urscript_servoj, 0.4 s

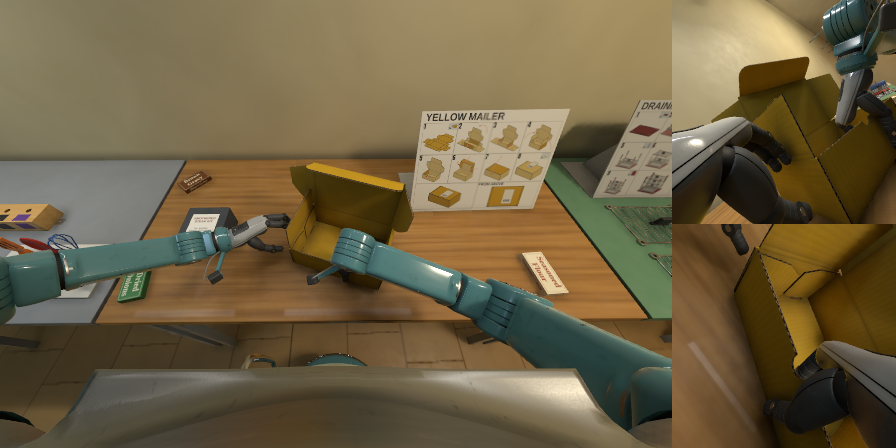R joints 38 15 -69 105 15 -97 58, 361 -29 19, -27 -15 -95, 95 14 -29, 0, tips 22 40 123, 18 51 123, 4 45 121. L joints 58 54 -98 89 26 31 45, 446 138 71, 14 -67 -73, -52 57 -63, 49, tips 15 -14 124, 21 -77 125, 4 -79 125. Torso joints 347. Base. Head 0 55. Camera 126 0 593, 58 0 -82, 0 -100 0
servoj([0.6578, 0.2559, -1.1969, 1.8410, 0.2702, -1.6987, 1.0171]) # right
rq_move(255) # right
set_thumb([0.022, 0.040, 0.123]) # right
set_index([0.018, 0.051, 0.123]) # right
set_middle([0.004, 0.045, 0.121]) # right
servoj([1.0081, 0.9501, -1.7116, 1.5596, 0.4602, 0.5347, 0.7938]) # left
rq_move(125) # left
set_thumb([0.015, -0.014, 0.124]) # left
set_index([0.021, -0.077, 0.125]) # left
set_middle([0.004, -0.079, 0.125]) # left
set_torso([0.347])
set_base([0.000, 0.000, 0.0000])
set_head([-0.0012, 0.9560])

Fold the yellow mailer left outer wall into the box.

servoj([0.6488, 0.2584, -1.2036, 1.8215, 0.2687, -1.6842, 1.0175]) # right
rq_move(254) # right
set_thumb([0.019, 0.067, 0.110]) # right
set_index([0.020, 0.036, 0.116]) # right
set_middle([0.005, 0.042, 0.120]) # right
servoj([1.0977, 0.9139, -1.7683, 1.5246, 0.3434, 0.5883, 0.8140]) # left
rq_move(118) # left
set_thumb([0.015, -0.014, 0.125]) # left
set_index([0.022, -0.083, 0.125]) # left
set_base([0.000, 0.000, -0.0003])
